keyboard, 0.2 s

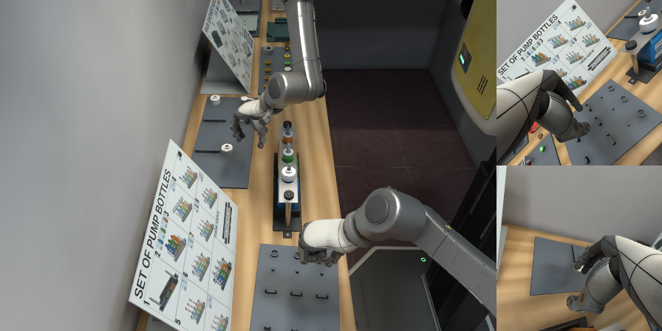R -25 763 874, 1 100 0, -80 1 59, 51, tips 13 17 134, 25 84 135, 7 85 135, -11 43 71. L 120 747 473, 0 100 0, 95 0 -30, 12, tips 15 -31 134, 16 -71 136, 7 -47 80, -11 -44 71. Base. Camera 1760, -3 70 71, 100 4 0

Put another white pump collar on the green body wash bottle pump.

R> a23 f19 w31 e8 x1 L> x1
